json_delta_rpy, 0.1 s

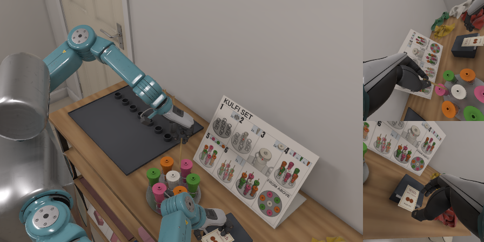R 444 -318 150, 0 0 -100, 98 -19 0, 55, tips 15 12 124, 21 82 125, 4 82 126. L 506 -33 256, 0 0 -100, -85 52 0, 0, tips 15 -37 125, 17 -54 126, 6 -44 71. Base. Camera 99 -749 1083, 37 65 -67, 87 -49 1

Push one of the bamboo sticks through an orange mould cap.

{"right": {"grip": 0.58}, "left": {"position": {"x": -10.7, "y": -19.6, "z": 0.8}, "rotation": {"roll": 0.0, "pitch": 0.0, "yaw": -1.3}}}
